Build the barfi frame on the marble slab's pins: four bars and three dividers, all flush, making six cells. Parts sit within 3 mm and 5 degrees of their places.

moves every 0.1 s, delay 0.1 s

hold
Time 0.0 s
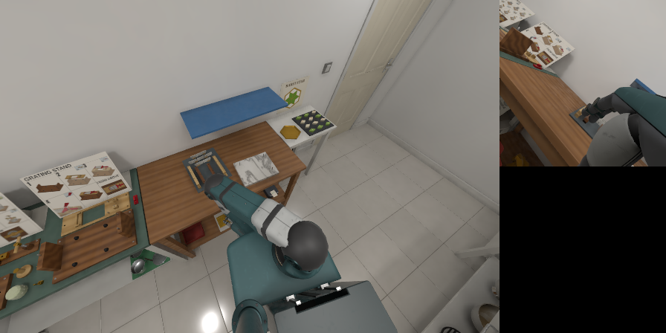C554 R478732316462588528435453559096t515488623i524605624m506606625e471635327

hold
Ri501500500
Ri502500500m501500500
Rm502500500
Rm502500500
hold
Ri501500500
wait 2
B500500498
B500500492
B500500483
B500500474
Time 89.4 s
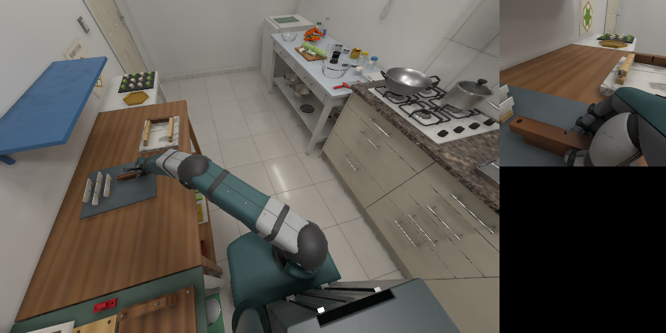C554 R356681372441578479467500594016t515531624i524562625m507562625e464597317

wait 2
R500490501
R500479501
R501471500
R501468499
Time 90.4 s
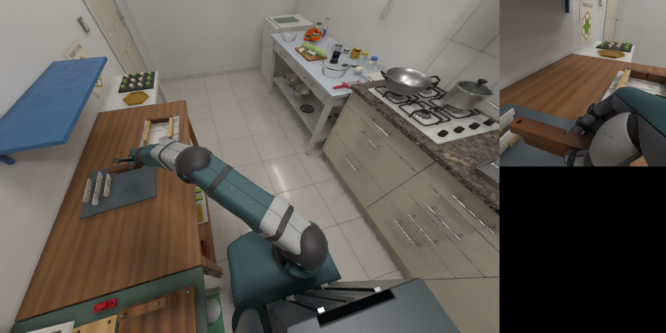C554 R356664373441578480468500595016t515531624i524562625m507562625e467586316

hold
hold
R500500499500500500500 B501500500
B508500500
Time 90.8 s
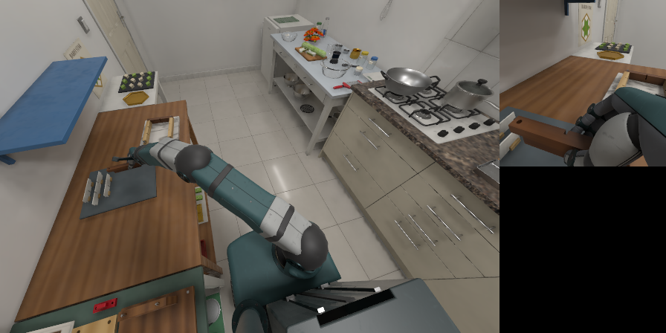C554 R356663373440578480468500595016t515531624i524562625m507562625e467585316

R500500500 B521500500
B536500501
B548500502
B556500502
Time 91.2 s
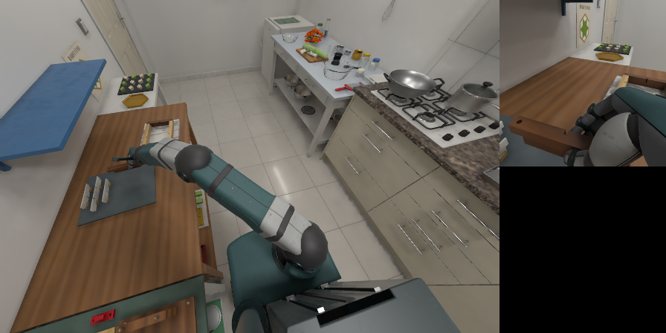C554 R356663373440578480468500595016t515531624i524562625m507562625e467585314

B559500502
B558500502
B551500502
B540500502
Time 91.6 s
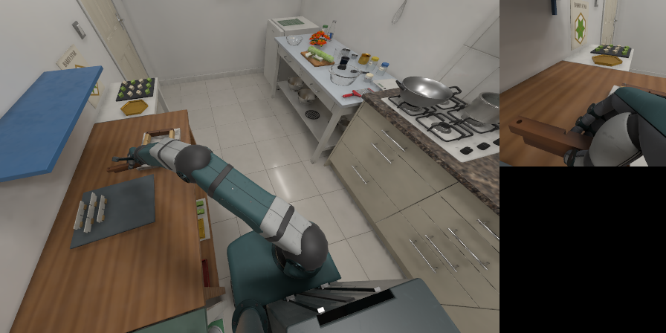C554 R356663372440578480468500595016t515531624i524562625m507562625e468585313

B527500501
hold
hold
hold
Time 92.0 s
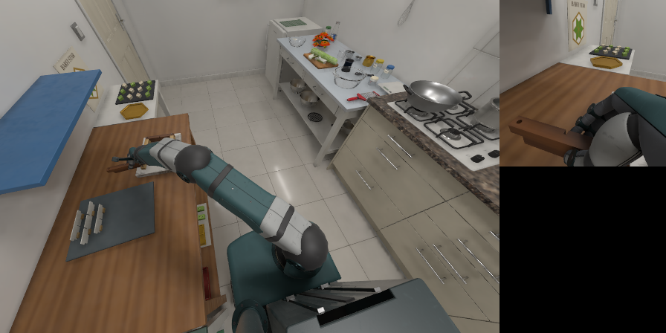C554 R356663372440578480468500595016t515531624i524562625m507562625e467585315

hold
hold
hold
hold
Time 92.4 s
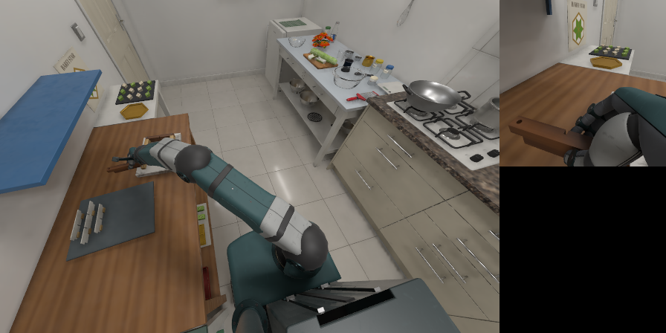C554 R356663373440578480468500595016t515531624i524562625m507562625e467585316

hold
hold
R511500505500502500500
R524501511500503500500
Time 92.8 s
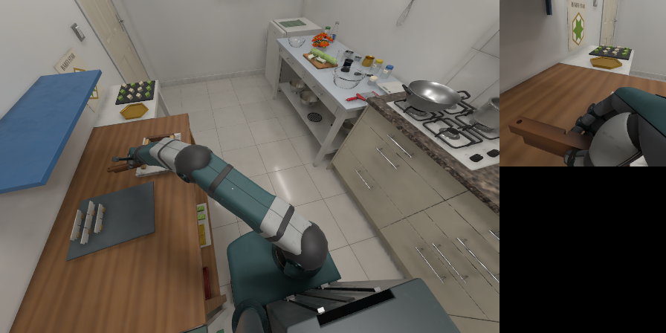C554 R356663373440578480468500595016t515531624i524562625m507562625e467585316

R536502518500505500500
R543504521500506500500
R544504522500507500500
R541504520500506500500
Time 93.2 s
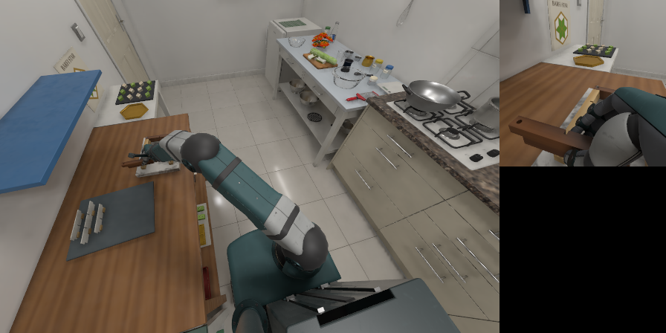C554 R372664380439577485475500597016t515531624i524562625m507562625e472578318

R529509514500504500500
R516514508500503500500
R506511504
R503504502
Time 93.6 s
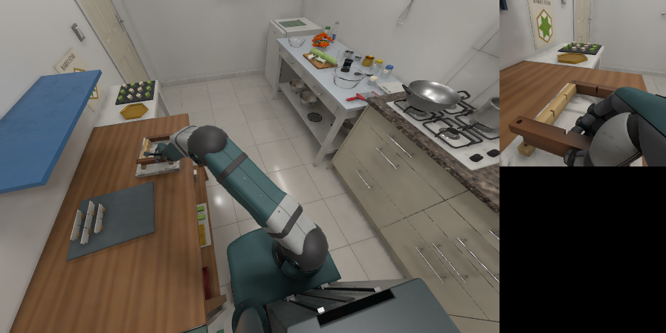C554 R382669386438577488481500598016t515531624i524562625m507562625e477574321

hold
Rt502510498m499494498
R499500500
R499503499
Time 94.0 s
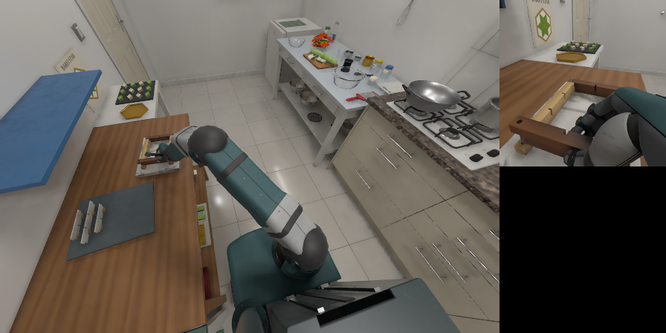C554 R383669386438577488481500598016t516531624i524562625m506561625e477575322

R500506499499500499500
R500508499
R500508500500500500500
R500508500
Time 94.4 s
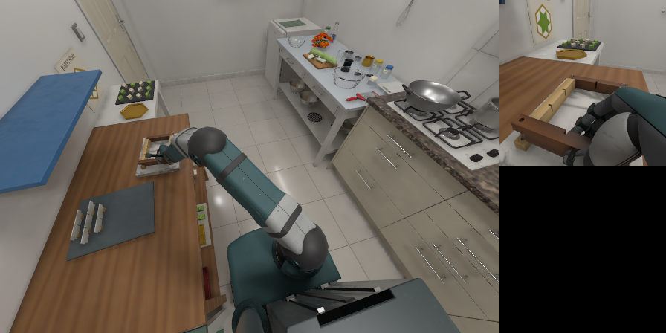C554 R382671386438578487481501598016t516531625i524561625m506561625e476576322

R500509500
R500509500
Rt498511497m500496499
hold
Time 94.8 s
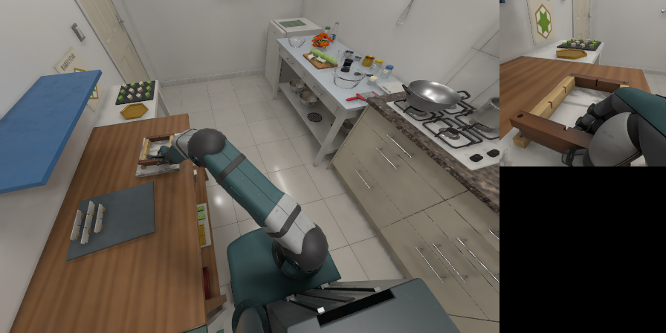C554 R382673386438577488481500598015t518531625i524561625m506561625e475578323

hold
R500498500
R500492500
R500488500
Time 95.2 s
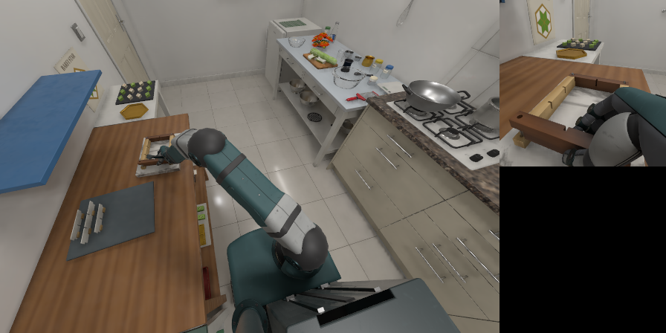C554 R383673386438578488481500598016t516531625i524561625m506561625e475577322

R501487499
R501493499
hold
Ri500496499m500495497
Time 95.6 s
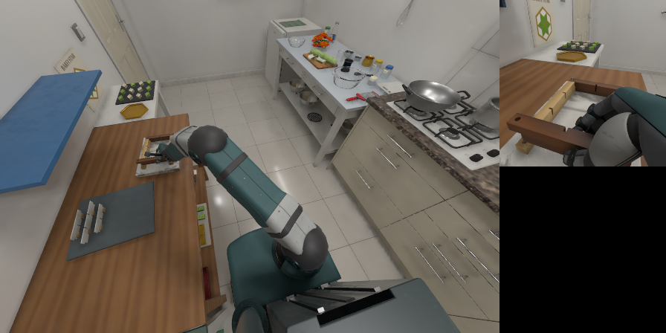C554 R383669385438578488481500598016t516531625i524561625m506561626e476575321

hold
R500499500
hold
hold
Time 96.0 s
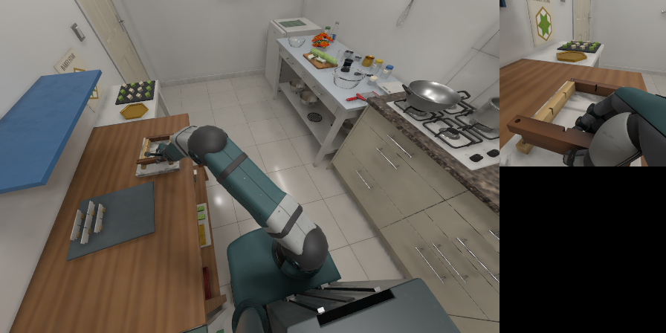C554 R383669385438578488481500598016t516531625i524561625m506562625e477575321

R499500500
hold
hold
hold
R500502500501501503500
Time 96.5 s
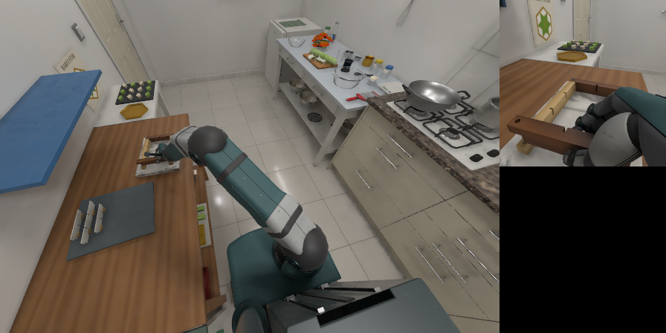C554 R382669386438578488481500598016t516531625i524561625m506562625e476575321

R499504500501501504500
R500507500501501503500
R500508500
R500509500
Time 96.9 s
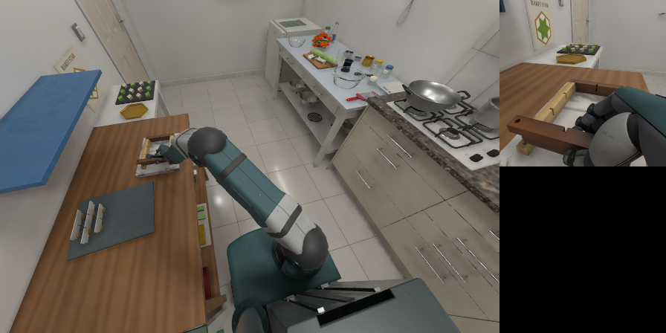C554 R382671386435575489482498598016t516531625i524561625m506562625e476576322

R500509500
R500509500
R500508500
R500506499
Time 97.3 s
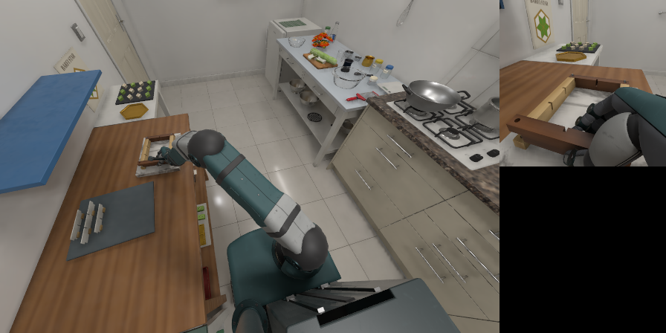C554 R382675386435575489482498598016t516531625i524561625m506562625e475579323

hold
hold
hold
R500504500
R500507500
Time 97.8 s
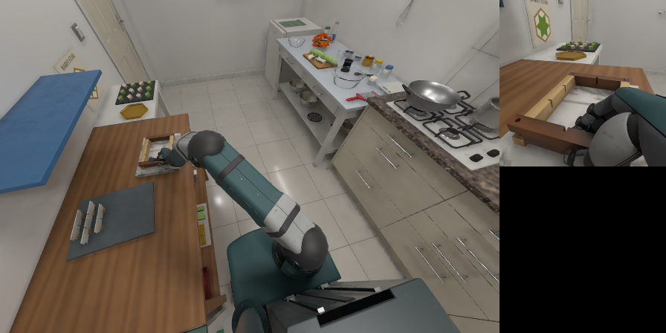C554 R382676386435575489482498598016t516531625i524562625m506562625e474580323

hold
hold
hold
Rt499508498i499496499m500496499
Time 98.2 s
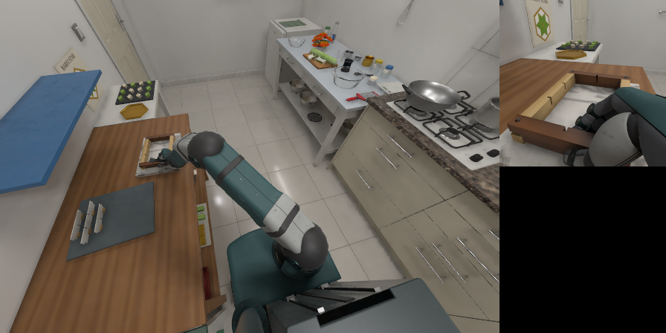C554 R382677386435575489482498598016t516531625i524562625m506562625e474581323

R500501499t500503500i500499500m500499500
Rt500499500i500501500m500501500
Rt500497500i500503500m500503500
Rt500495500i500505500m500505500
R500501500t500494499i500507499m500507500
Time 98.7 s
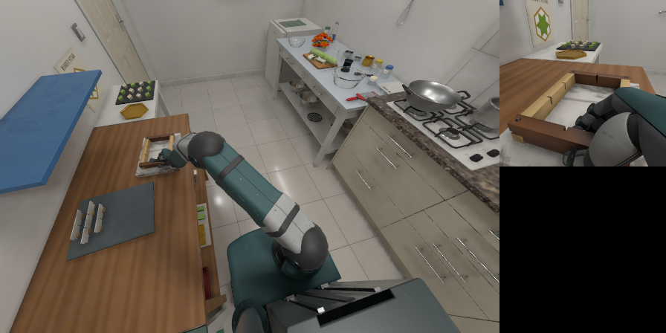C554 R382677386435575489482498598018t516530625i524563626m507563625e474581323

Ri500504500m500508501
Rt499498500m500508502
R500499501m499507501
R500490501m499507502
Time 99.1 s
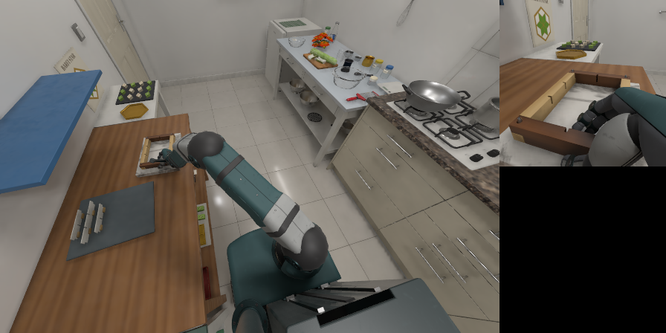C554 R382677385435575489482498598029t516524624i524569626m507568624e474581323

R500480500i499500500
R500474500m500498501
R500475500m501495500
R499484500m501495499
